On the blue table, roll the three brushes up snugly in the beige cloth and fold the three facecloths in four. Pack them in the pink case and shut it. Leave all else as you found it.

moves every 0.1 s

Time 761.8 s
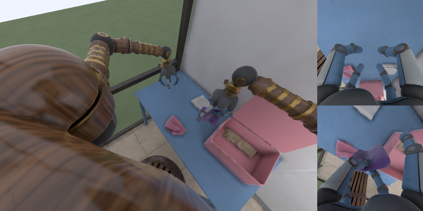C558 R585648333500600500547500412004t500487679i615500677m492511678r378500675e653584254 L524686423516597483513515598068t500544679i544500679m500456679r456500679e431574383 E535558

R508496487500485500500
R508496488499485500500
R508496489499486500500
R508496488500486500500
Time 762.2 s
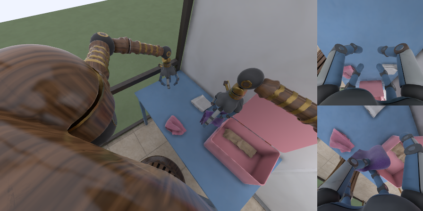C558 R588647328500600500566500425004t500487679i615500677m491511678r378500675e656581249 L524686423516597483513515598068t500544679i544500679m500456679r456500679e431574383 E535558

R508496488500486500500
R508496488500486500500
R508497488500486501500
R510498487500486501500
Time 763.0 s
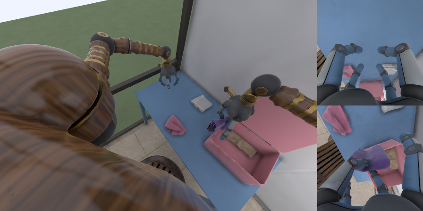C558 R596646318498600499592501460004t500488679i615500677m491511678r378500675e661579236 L524686423516597483513515598068t500544679i544500679m500456679r456500679e431574384 E535558

R510498487500486502500
R510498487499486502500
R511498487499486501500
R510498487500485501500
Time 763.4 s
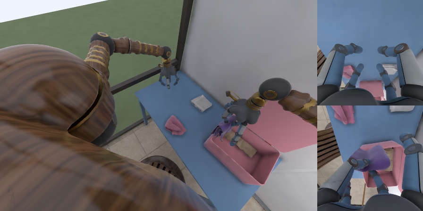C558 R600646313496600498597503478004t500488679i615500677m491511678r378500675e663577229 L524686423516597483513515598068t500544679i544500679m500456679r456500679e431574384 E535558

R510499487500486501500
R510499487499486501500
R510498487499486501500
R510498488500486501500
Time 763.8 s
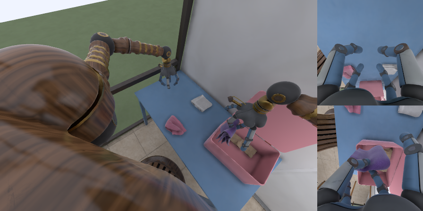C558 R605646307495600496600505503004t500488679i615500677m491511678r378500675e665576222 L524686423516597483513515598068t500544679i544500679m500456679r456500679e431574384 E535558

R510499487500486502500e501504486
R510499487499486502500
R510498487499486501500
R510498487500486501500
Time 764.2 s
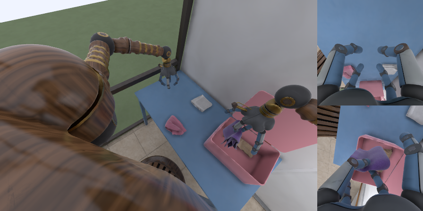C558 R609646302493600495597508525004t500488679i615500677m490510678r378500675e665575215 L524686423516597483513515598068t500544679i544500679m500456679r456500679e431574384 E535558

R513502485500486502500
R516506482499486503500
R517507481499486503500
R518508481499486503500
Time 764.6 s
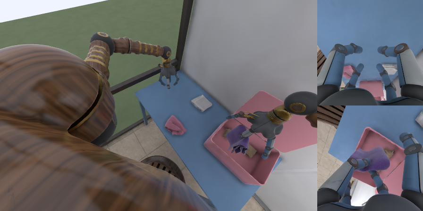C558 R616649295491599492588512545003t500488679i615500677m490510678r378500675e666575205 L524686423516597483513515598068t500544679i544500679m500456679r456500679e431574384 E535558

R518508481499487504500
R518508482499487504500
R516511484499488503500e498508485
R513514486498491503500e498511489
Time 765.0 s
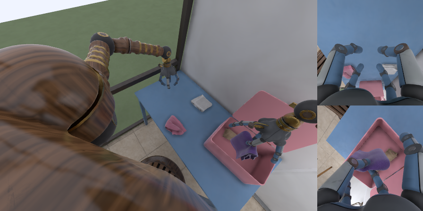C558 R623654288487599489577517562003t500488679i615500677m490510678r378500675e665577196 L524686423516597483513515598068t500544679i544500679m500456679r456500679e431574384 E535558

R509519489497495503500e497515497
R506523493497499504500e497515501
R504525495496500504500e498514503
R505525495496500503500e497517505
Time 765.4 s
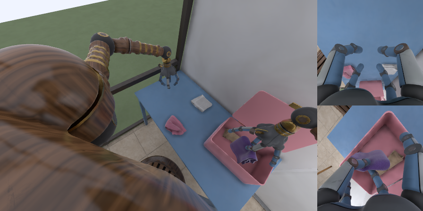C558 R627664284481597484573525564003t500487679i615500677m490510678r378500675e664582194 L524686423516597483513515598068t500544679i544500679m500456679r456500679e431574384 E535558

R504525495497500503500e497516504
R504523494497500503500e497514504
R502513496498500502500
R500503498
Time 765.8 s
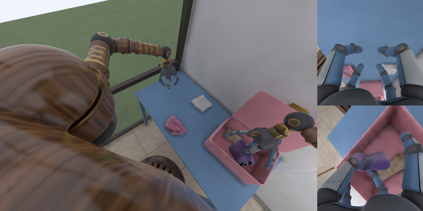C558 R628673282477595479572531563003t500487679i615500677m490510678r378500675e663588195 L524686423516597483513515598068t500544679i544500679m500456679r456500679e431574384 E535558

hold
L499498499
hold
hold
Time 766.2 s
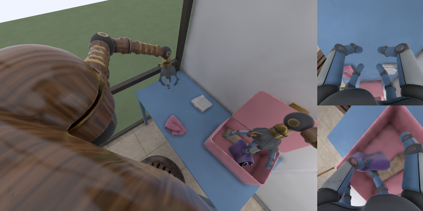C558 R628674282477595479572531562003t500487679i615500677m490510678r378500675e663588195 L524686423516597483513515598068t500544679i544500679m500456679r456500679e431574384 E535558

hold
hold
hold
hold
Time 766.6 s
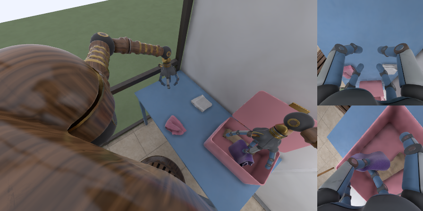C558 R628674282477595479572531562003t500487679i615500677m490510678r378500675e663588195 L524686423516597483513515598068t500544679i544500679m500456679r456500679e431574384 E535558

hold
hold
hold
hold
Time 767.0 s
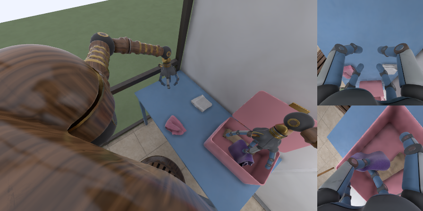C558 R628674282477595479572531562003t500487679i615500677m490510678r378500675e663587195 L524686423516597483513515598068t500544679i544500679m500456679r456500679e431574384 E535558

hold
hold
hold
hold
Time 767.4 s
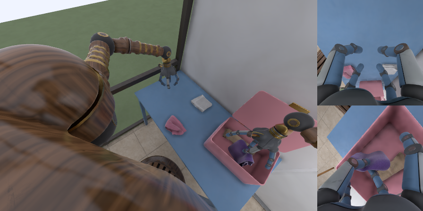C558 R628674282477595479572531562003t500487679i615500677m490510678r378500675e663587195 L524686423516597483513515598068t500544679i544500679m500456679r456500679e431574384 E535558

hold
hold
L513490489500500499500e508499502
L527482478499501498500e512495503
L533478474499501497500e514492504
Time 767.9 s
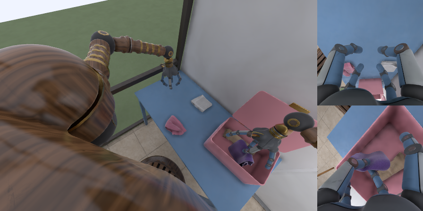C558 R628674282477595479572531562003t500487679i615500677m490510678r378500675e663588195 L530683419518597482514515598068t500544679i544500679m500456679r456500679e433572384 E535558

L533478474
L533479474499501498500
L532479475499501497500e519497504
L531479475499501497500e520496504
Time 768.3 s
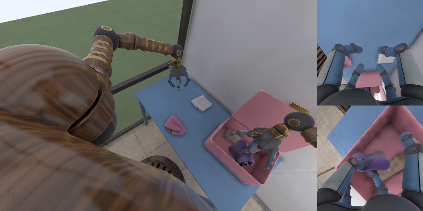C558 R628674282477595479572531562003t500487679i615500677m490510678r378500675e663587195 L544674408521596481516515598068t500544679i544500679m500456679r456500679e438568386 E535558

L531479475499501497500e518497503
L532480475e522499503
L532480475499500498500e523497503
L531481472498501497500e520496502
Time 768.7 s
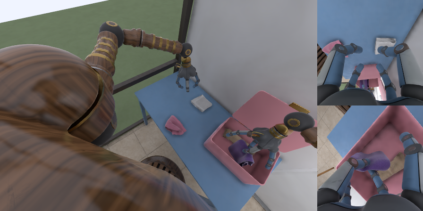C558 R628673282477595479572531562003t500487679i615500677m490510678r378500675e663587195 L559665397523595480517516597068t500544679i544500679m500456679r456500679e446564387 E535558

L529483471
L529485470500500498500
L529487468500500498500e524499501
L529486469500500497500e525498500
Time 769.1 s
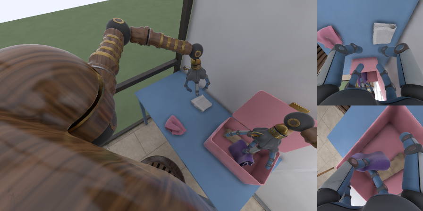C558 R628673282477595479572531562003t500487679i615500677m490510678r378500675e663587195 L572659384526594479518516597068t500544679i544500679m500456679r456500679e454561388 E535558

L529486469e525499500
L529487469500501498500e527498500
L529488467499501498500e528500499
L530484469499500497500e527498498
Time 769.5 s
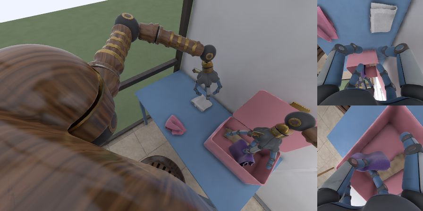C558 R628673282477595479572531563003t500487679i615500677m490510678r378500675e663587195 L586653370528594479519516597068t500544679i544500679m500456679r456500679e465557388 E535558

L526487470e526501498
L515492481e516504498
Le507504499
hold
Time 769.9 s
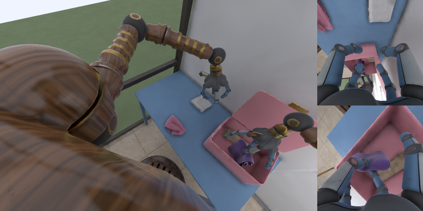C558 R628674282477595479572531562003t500487679i615500677m490510678r378500675e662588195 L593651362530593479519516597068t500544679i544500679m500456679r456500679e472557387 E535558

hold
hold
hold
hold
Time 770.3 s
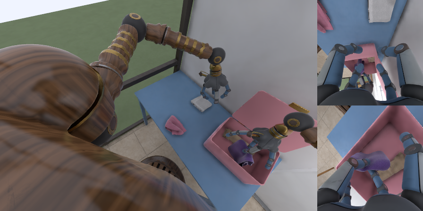C558 R628674282477595479572531563003t500487679i615500677m490510678r378500675e662588195 L593651362530593478519516597068t500544679i544500679m500456679r456500679e472557387 E535558

L498498500
L497498500
hold
hold
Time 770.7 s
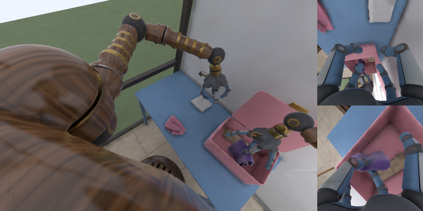C558 R628674282477595479572531562003t500487679i615500677m490510678r378500675e662588195 L593651362530593478519516597068t500544679i544500679m500456679r456500679e471557387 E535558

hold
hold
hold
hold
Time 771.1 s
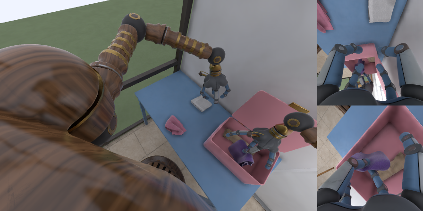C558 R628674282477595479572531562003t500487679i615500677m490510678r378500675e662588195 L593651362530593478519516597068t500544679i544500679m500456679r456500679e471557387 E535558

hold
hold
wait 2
R496504497499498503500
R493510495498496505500
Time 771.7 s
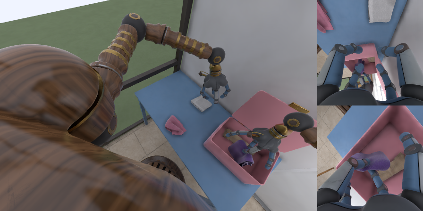C558 R628675282475594479570533563003t500487679i615500677m490510678r378500675e662588195 L593651362530593478519516597068t500544679i544500679m500456679r456500679e471557387 E535558

R492512494498495506500
R492512494498495506500
R492512494497496506500
R492511495497496505500
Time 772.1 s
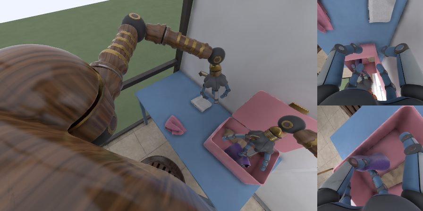C558 R624681279468591473562541566003t500487679i615500677m490510678r378500675e661592197 L593651362530593478519516597068t500544679i544500679m500456679r456500679e471557387 E535558

R492511495498495505500
R492512494498495505500
R494511495498496504500
R497509498499498503500
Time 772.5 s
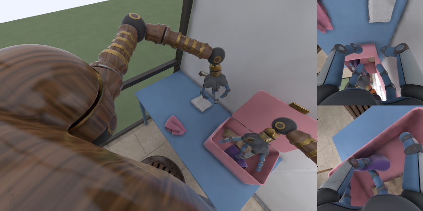C558 R622687277464587468554548569003t500487679i615500677m490509677r378500675e660596199 L593651362530593478519516597068t500544679i544500679m500456679r456500679e471557387 E535558

R499507500501499501500
R500506501502499498500
R503505503502500497500
R505504506502501497500
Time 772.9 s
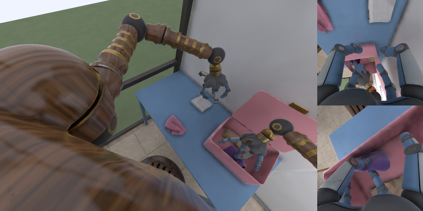C558 R623690277465588469554546570003t500487679i615500677m490509677r378500675e660597199 L593651362530593478519516597068t500544679i544500679m500456679r456500679e471557387 E535558

R507503508502502496500
R508503508503503495500e499504504
R509502508503503495500e498506503
R508502508503502495500e499504504
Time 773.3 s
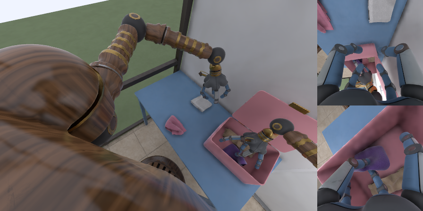C558 R627693281469591473559540570003t500487679i615500677m490510678r378500675e659598200 L593651362530593478519516597068t500544679i544500679m500456679r456500679e471557387 E535558

R508503508503502495500
R508503508503502495500
R508503508504502495500
R507504508504502495500
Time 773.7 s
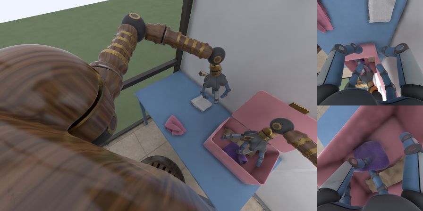C558 R631695285475594479564533569003t500487679i615500677m490510678r378500675e660598200 L593651362530593478519516597068t500544679i544500679m500456679r456500679e471557387 E535558

R507505507504502494500
R508505507504502494500
R508504507504502495500
R508504508504503495500
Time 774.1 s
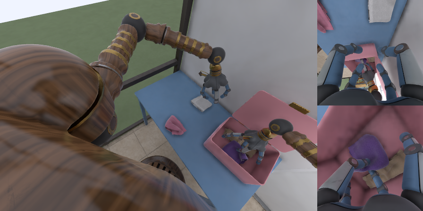C558 R635698289482597484569524569003t500488679i615500677m490510678r378500675e659598200 L593651362530593478519516597068t500544679i544500679m500456679r456500679e471557387 E535558

R508505508504503495500
R506504507504502495500
R503501504
hold
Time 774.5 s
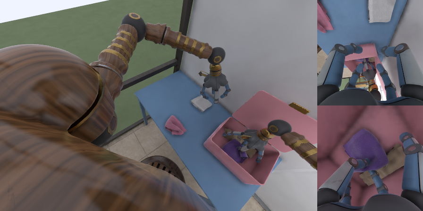C558 R639700291487599489572517567003t500488679i615500677m490510678r378500675e659599200 L593651362530593478519516597068t500544679i544500679m500456679r456500679e471557387 E535558

R499498500
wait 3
R498498500
R497498500
hold
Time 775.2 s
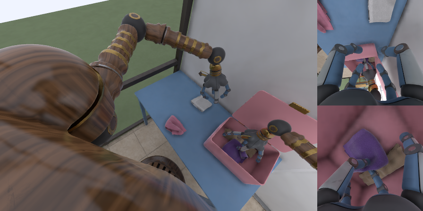C558 R639700292488599490572516568003t500488679i615500677m490510678r378500675e659599200 L593651362530593478519516597068t500544679i544500679m500456679r456500679e471557387 E535558

hold
hold
R500500500501497499500
R500501501502495498500
R500502501502495498500
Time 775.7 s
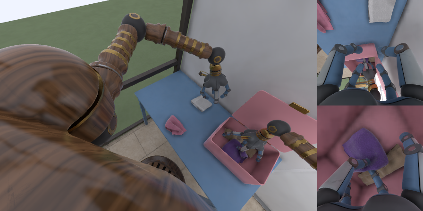C558 R639701292489599491569514571003t500488679i615500677m490510678r378500675e659598200 L593651362530593478519516597068t500544679i544500679m500456679r456500679e471557387 E535558

R500502501502494498500e498505502
R500502501502494499500
R500502501502495499500
R501503501502495498500
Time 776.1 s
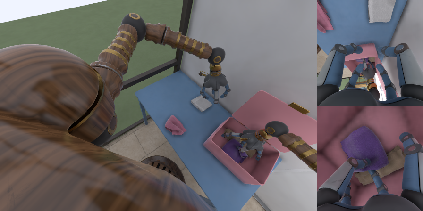C558 R639703293491599492564512576003t500488679i615500677m490510678r378500675e659599199 L593651362530593478519516597068t500544679i544500679m500456679r456500679e471557387 E535558

R501503501502494498500
R499503500501495499500
R498504499501497500500
R498505499500497501500
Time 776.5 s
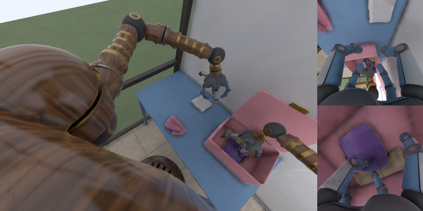C558 R640705293493600494558509581003t500488679i615500677m490510678r378500675e659599200 L593651362530593478519516597068t500544679i544500679m500456679r456500679e471557387 E535558

R498505498500497501500
R497505499500497501500
R498505499500497500500
hold
